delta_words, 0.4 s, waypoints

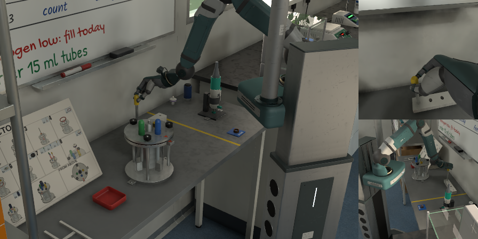R -153 786 1751, -63 71 -31, -44 0 90, 7, tips 15 30 124, 16 60 126, 7 44 66. Base. Camera 956, 1 45 89, 100 -2 0

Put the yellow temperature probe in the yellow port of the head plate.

R right 13 up 76 near 34 ccw 3 close 7t501513496i502487496m500500497 B500500500
